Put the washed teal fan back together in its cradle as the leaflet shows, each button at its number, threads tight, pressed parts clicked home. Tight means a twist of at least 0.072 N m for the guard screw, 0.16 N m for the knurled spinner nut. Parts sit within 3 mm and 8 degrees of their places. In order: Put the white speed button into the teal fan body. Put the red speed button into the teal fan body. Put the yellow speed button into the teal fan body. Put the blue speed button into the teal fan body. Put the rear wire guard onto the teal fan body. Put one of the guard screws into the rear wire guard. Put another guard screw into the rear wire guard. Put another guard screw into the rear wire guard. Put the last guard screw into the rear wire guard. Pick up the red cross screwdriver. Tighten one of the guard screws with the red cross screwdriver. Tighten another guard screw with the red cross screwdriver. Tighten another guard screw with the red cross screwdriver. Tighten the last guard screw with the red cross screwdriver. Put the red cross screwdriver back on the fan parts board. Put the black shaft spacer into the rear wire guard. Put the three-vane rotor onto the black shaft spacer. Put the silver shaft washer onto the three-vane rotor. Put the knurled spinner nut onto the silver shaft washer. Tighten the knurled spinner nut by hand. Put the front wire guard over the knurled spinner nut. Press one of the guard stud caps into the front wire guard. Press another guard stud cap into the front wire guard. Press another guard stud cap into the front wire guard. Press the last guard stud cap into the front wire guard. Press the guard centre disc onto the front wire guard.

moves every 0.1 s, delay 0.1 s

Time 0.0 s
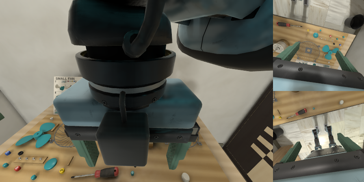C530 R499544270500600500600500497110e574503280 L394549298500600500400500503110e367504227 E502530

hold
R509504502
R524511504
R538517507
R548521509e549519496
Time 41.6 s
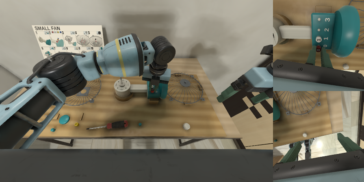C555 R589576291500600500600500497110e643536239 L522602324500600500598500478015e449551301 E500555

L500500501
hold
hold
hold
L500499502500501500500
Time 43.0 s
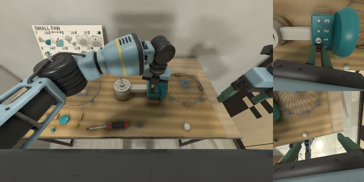C555 R589576291500600500600500497110e643536239 L522602325500600500597500477015e449551300 E500555

hold
hold
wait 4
L500501500
L500502500
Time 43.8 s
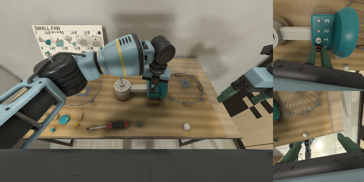C555 R589576291500600500600500497110e643536239 L522602325500600500597500477015e449551300 E500555

L500503500
L500503500
L500503500
L500503500
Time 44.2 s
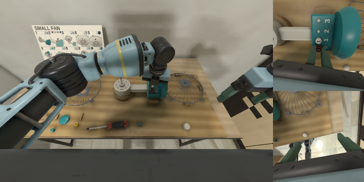C555 R589576291500600500600500497110e643536239 L522603325500600500597500477015e449551300 E500555

hold
hold
L500503501
L500506501
L500508500
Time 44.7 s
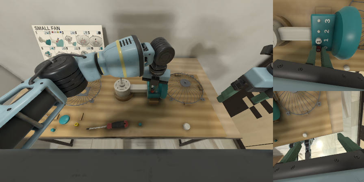C555 R589576291500600500600500497110e643536239 L522603325500600500597500477015e449552300 E500555

L500510501
L499512501
L499513501
hold
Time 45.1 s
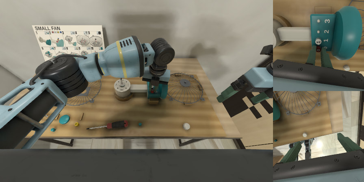C555 R589576291500600500600500497110e643536239 L522604325500600500597500477015e450552301 E500555

hold
hold
L498506503
L498502503
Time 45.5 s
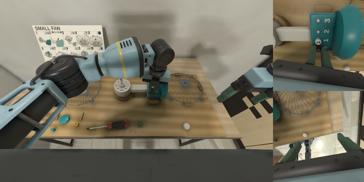C555 R589576291500600500600500497110e643536239 L523605325500600499597500477015e449553301 E500555

L499499503
L499497503
L499497501
hold
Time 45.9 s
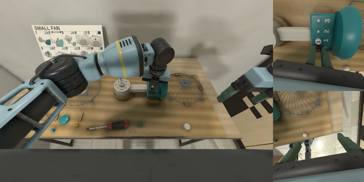C555 R589576291500600500600500497110e643536239 L522604325500600500597500477015e449552300 E500555

hold
hold
L500500500500500500500
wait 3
L500500500500500500513
hold
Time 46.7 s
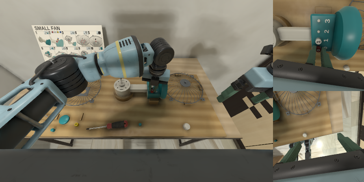C555 R589576291500600500600500497110e643536239 L522604325500600499597500477015e449552300 E500555

hold
hold
hold
hold
L500489500
